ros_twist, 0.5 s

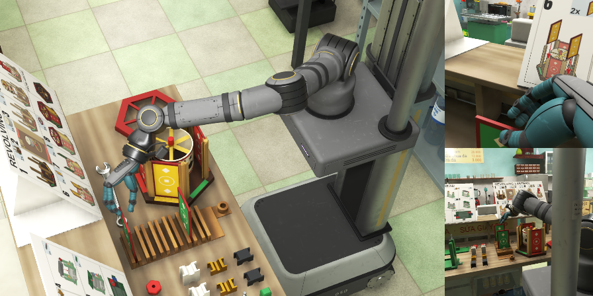R 688 188 166, 8 64 -76, 100 -1 9, 15, tips 13 25 104, 18 53 105, 4 53 105. Base. Camera 826 1087 1507, -24 -57 -78, -93 37 1

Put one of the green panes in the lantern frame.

twist: {linear: {x: 0.004, y: 0.028, z: -0.033}, angular: {x: 0.00, y: 0.00, z: 0.00}}
gripper: {position: 0.016}
thumb: {thumb_x: 0.000, thumb_y: 0.000, thumb_z: 0.000}
index: {index_x: 0.000, index_y: 0.000, index_z: 0.000}
middle: {middle_x: 0.000, middle_y: 0.000, middle_z: 0.000}
cmd_vel: {linear: {x: 0.000, y: 0.000}, angular: {z: 0.000}}
